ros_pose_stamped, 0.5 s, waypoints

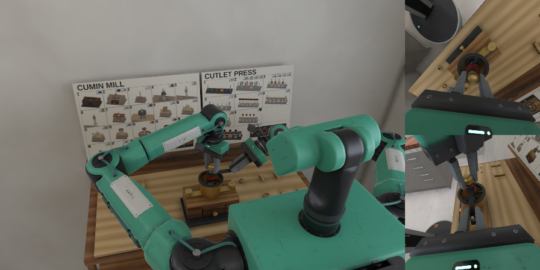R 548 -18 193, -2 82 -57, 100 3 0, 13. L 546 68 216, -1 1 -100, 83 55 0, 29. Camera -290 343 932, 80 -23 -55, -27 -96 0
right_pose: {position: {x: 0.5477, y: -0.0181, z: 0.1935}, orientation: {x: -0.619, y: -0.636, z: -0.321, w: 0.331}}
right_gripper: {position: 0.0133}
left_pose: {position: {x: 0.5456, y: 0.0678, z: 0.2162}, orientation: {x: -0.474, y: -0.881, z: -0.001, w: 0.005}}
left_gripper: {position: 0.0293}

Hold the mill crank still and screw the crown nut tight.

right_pose: {position: {x: 0.5479, y: -0.0178, z: 0.1934}, orientation: {x: -0.620, y: -0.635, z: -0.322, w: 0.331}}
right_gripper: {position: 0.0000}
left_pose: {position: {x: 0.5448, y: 0.0672, z: 0.2173}, orientation: {x: -0.472, y: -0.882, z: 0.000, w: 0.006}}
left_gripper: {position: 0.0423}
